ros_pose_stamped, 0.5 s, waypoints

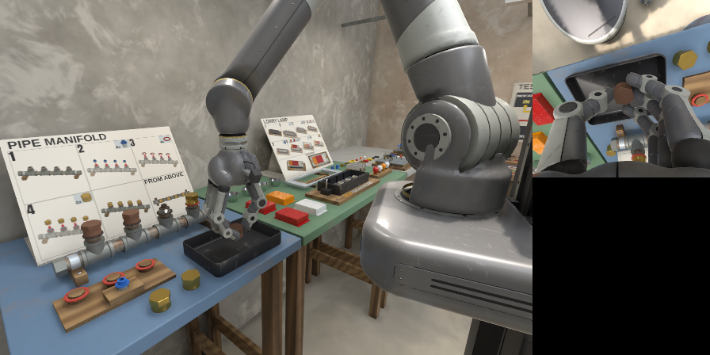R 446 38 926, 0 -1 -100, 54 84 0, 28, tips 0 -23 175, 30 16 176, 0 29 179, -30 13 176. Base. Camera 119 510 1199, 45 -85 -27, -88 -47 -1
pose: {position: {x: 0.4458, y: 0.0377, z: 0.9257}, orientation: {x: 0.284, y: 0.959, z: -0.002, w: 0.002}}
gripper: {position: 0.0283}
thumb: {thumb_x: 0.0000, thumb_y: -0.0230, thumb_z: 0.1749}
index: {index_x: 0.0303, index_y: 0.0162, index_z: 0.1757}
middle: {middle_x: 0.0000, middle_y: 0.0287, middle_z: 0.1792}
ring: {ring_x: -0.0303, ring_y: 0.0133, ring_z: 0.1756}
base: {forward: 0.0000, left: 0.0000, turn_left: 0.000}

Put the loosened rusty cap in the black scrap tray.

pose: {position: {x: 0.4413, y: 0.0376, z: 0.8837}, orientation: {x: 0.333, y: 0.943, z: 0.000, w: 0.000}}
gripper: {position: 0.0134}
thumb: {thumb_x: 0.0000, thumb_y: -0.0180, thumb_z: 0.1739}
index: {index_x: 0.0303, index_y: 0.0160, index_z: 0.1758}
middle: {middle_x: 0.0000, middle_y: 0.0197, middle_z: 0.1772}
ring: {ring_x: -0.0303, ring_y: 0.0131, ring_z: 0.1757}
base: {forward: -0.0001, left: 0.0000, turn_left: 0.000}
